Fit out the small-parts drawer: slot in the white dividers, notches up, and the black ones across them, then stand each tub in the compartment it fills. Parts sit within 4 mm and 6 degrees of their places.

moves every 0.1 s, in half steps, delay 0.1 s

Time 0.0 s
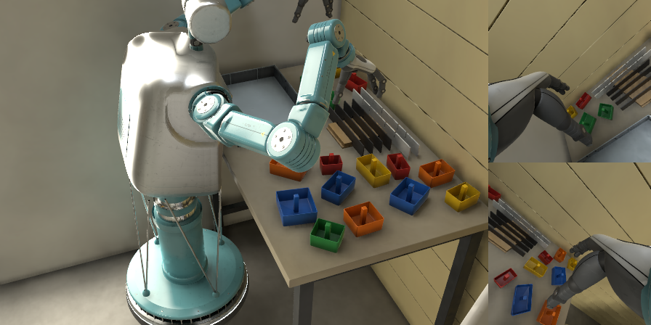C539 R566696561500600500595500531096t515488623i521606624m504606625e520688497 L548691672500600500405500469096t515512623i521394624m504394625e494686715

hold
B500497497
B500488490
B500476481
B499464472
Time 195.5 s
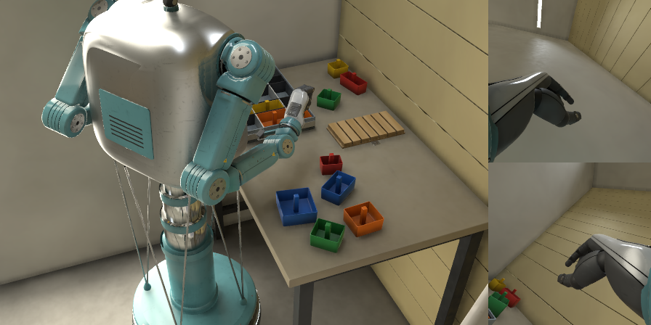C539 R541723605550530581516405525011t515528625i515565626m506543574e467721507 L433704672560510579494599491011t515471624i515435625m506456574e369714572

R499428451520510487500e492472471
R498442462516506488500
R499462476510504492500
R499482488
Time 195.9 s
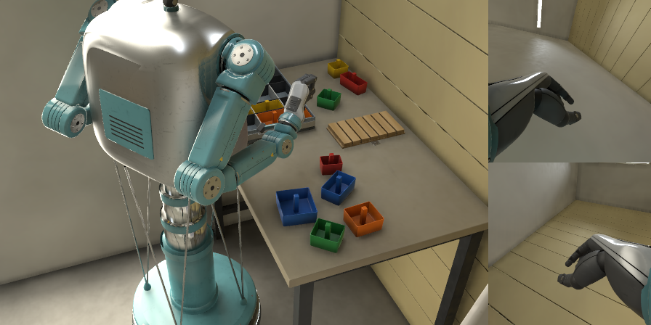C539 R541707594558514580508401511011t515528625i515565626m506543574e465715501 L433704672560510579494599491011t515471624i515435625m506456574e369714572

R499492496
R500498498502500500500
hold
hold
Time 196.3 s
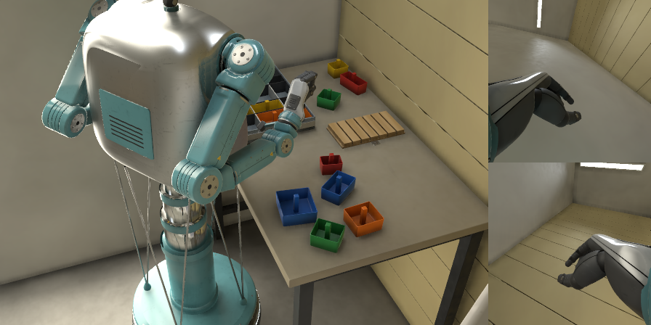C539 R541704593559511580507401509011t515528625i515565626m506543574e464714501 L433704672560510579494599491011t515471624i515435625m506456574e369714572

B500500498
B500500494
B499500487
B498501478
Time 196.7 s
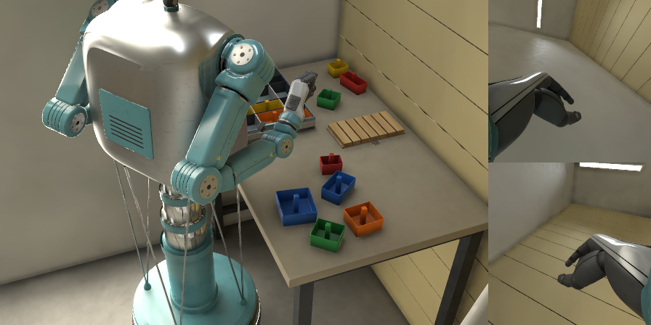C539 R541704592559511580507401508011t515528625i515565626m506543574e464714501 L434704672561510579494599491011t515471624i515435625m506456574e369714572

B498501470
B498501464
B498501458
B498502451
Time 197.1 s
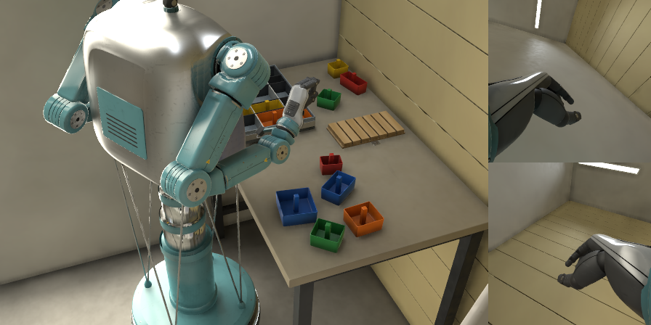C539 R542704583566511574507401508011t515528625i515565626m506543574e457714499 L442704672567510573493599492011t515471624i515435625m506456574e368714578

B497502445
B497502439
B497502434
B496502430
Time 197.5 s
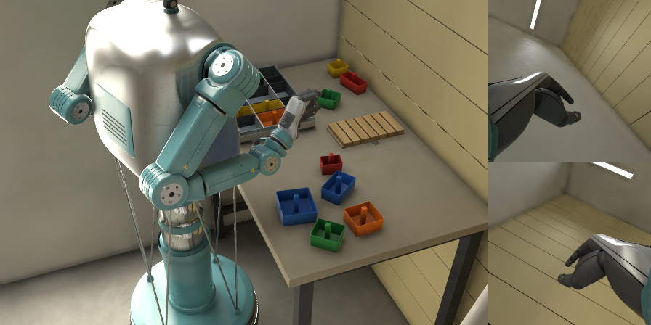C539 R541704565578511562509401507011t515528625i515565626m506543574e443714497 L457704670579510561492599493011t515471624i515435625m506456574e369714590

B496502427
B496503424
B496503422
B496503420
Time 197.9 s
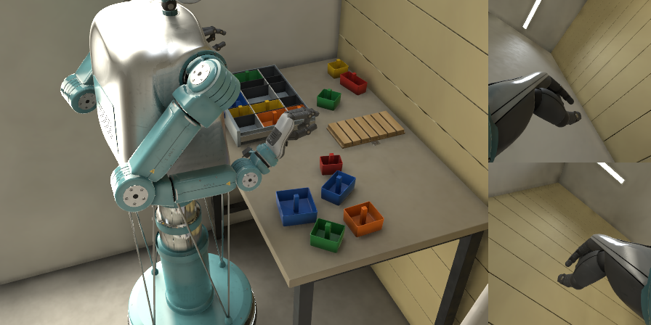C539 R535704542590511543510401504011t515528625i515565626m506543574e424714497 L478704663590510542491599495011t515471624i515435625m506456574e373714605

B496503419
B496502419
B496502420
B496503421
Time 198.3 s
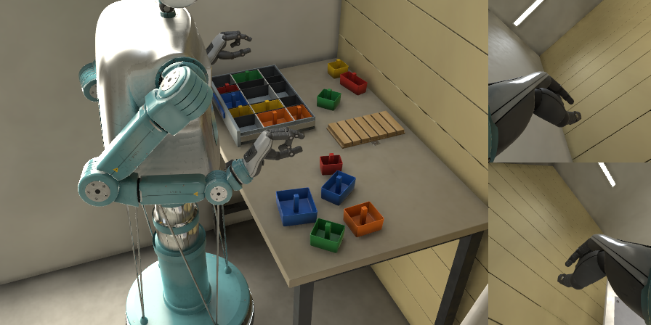C539 R523704519597511519511401502011t515528625i515565626m506543574e404714503 L497704651598510518490599498011t515471624i515435625m506456574e382714620

B496503423
B496502426
B496502429
B496502433
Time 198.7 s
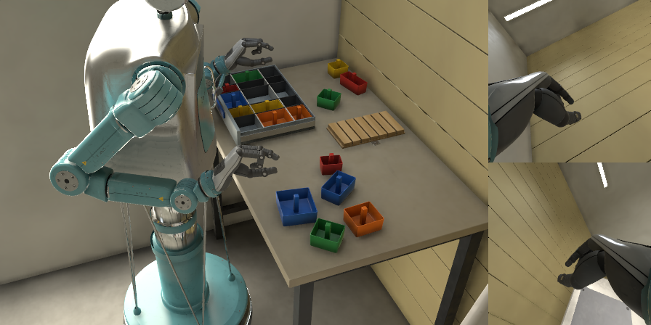C539 R506704501599511496511401499011t515528625i515565626m506543574e387714514 L513704635599510494490599500011t515471624i515435625m506456574e394714633

B497502438
B497502444
B497502449
B498502455
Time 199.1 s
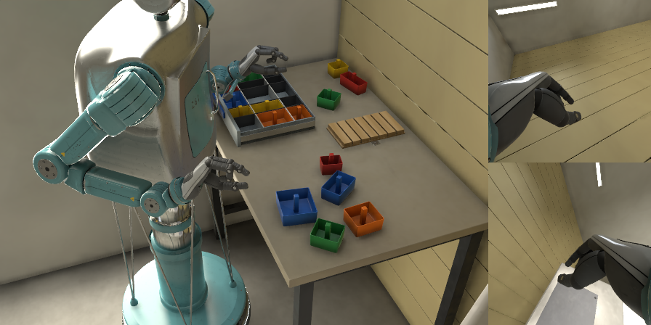C539 R490704489597511476510401497011t515528625i515565626m506543574e375714525 L522704619596510475490599502011t515471624i515435625m506456574e405714640

B498501462
B498501469
B499501476
B499500483
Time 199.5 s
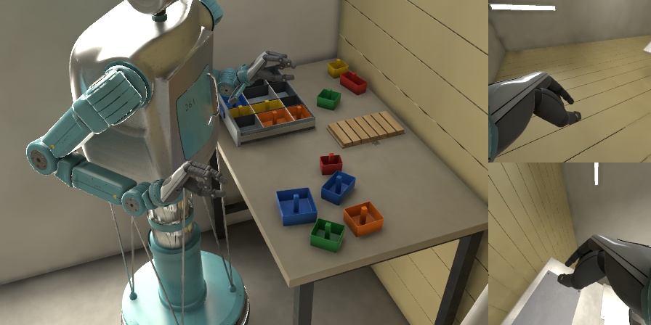C539 R478704483593511465510401496011t515528625i515565626m506543574e369714533 L527704608592510463490599504011t515471624i515435625m506456574e413714644

B499500491
hold
hold
hold
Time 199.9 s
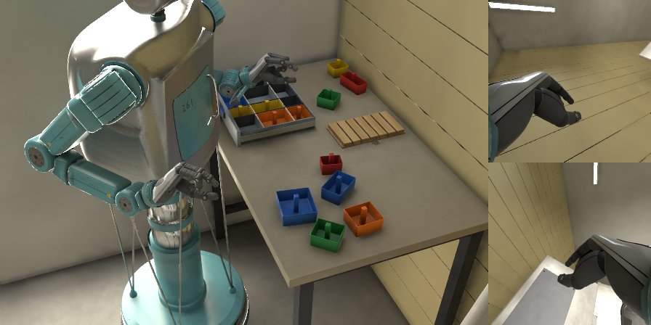C539 R475704482592511461510401495011t515528625i515565626m506543574e368714535 L527704605591510460490599504011t515471624i515435625m506456574e415714645

hold
hold
L509506496499500504500
L522512489498502509500
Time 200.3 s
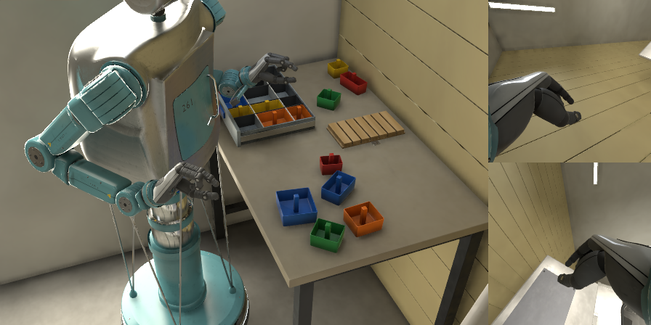C539 R475704482592511462510401495011t515528625i515565626m506543574e368714535 L527704605591511460490599504011t515471624i515435625m506456574e415714645

L542524478498504517500
L559536469500506527500
L571544458501510533500
L575550451502510536500
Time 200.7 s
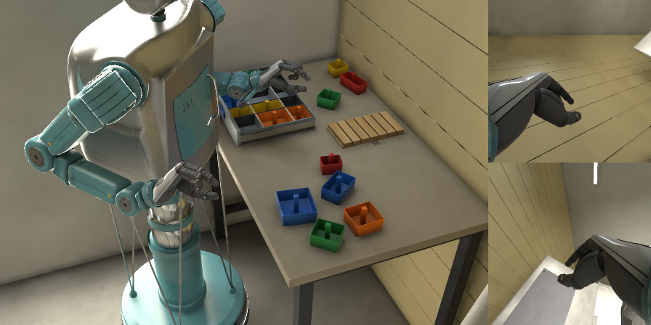C539 R475704482592511461510401495011t515528625i515565626m506543574e368714535 L537711600587524457476597504011t515471624i515435625m506456574e422720646

L578552446505510542500
L578550444510512545500
L577550442517512548500
L578550446523512548500
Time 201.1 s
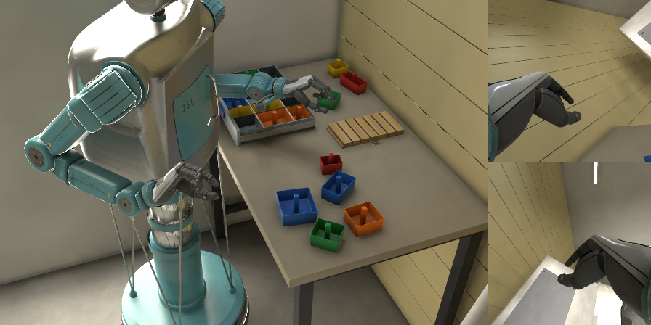C539 R475704482592511461510401495011t515528625i515565626m506543574e368714535 L553723588572550452449585511011t515471624i515435625m506456574e442730649

L572546455532508550500
L565538471538506551500
L554526492542500550500
L546518512545496547500
